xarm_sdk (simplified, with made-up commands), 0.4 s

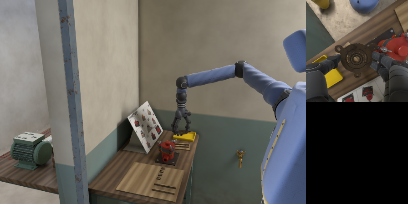R 685 -535 153, -8 8 -99, 52 86 2, 83, tips 0 -56 177, 15 50 178, -15 50 178. Base. Camera 295 1044 882, 35 -89 -30, -93 -37 1
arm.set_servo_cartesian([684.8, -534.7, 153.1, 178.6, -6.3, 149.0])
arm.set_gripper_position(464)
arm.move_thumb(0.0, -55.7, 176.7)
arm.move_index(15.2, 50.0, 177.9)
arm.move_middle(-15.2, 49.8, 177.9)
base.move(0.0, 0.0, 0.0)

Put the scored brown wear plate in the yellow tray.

arm.set_servo_cartesian([697.0, -654.6, 109.6, 179.6, -7.1, 141.8])
arm.set_gripper_position(380)
arm.move_thumb(0.0, -37.2, 174.9)
arm.move_index(15.2, 34.2, 176.0)
arm.move_middle(-15.2, 34.1, 176.0)
base.move(0.1, 0.0, 0.0)
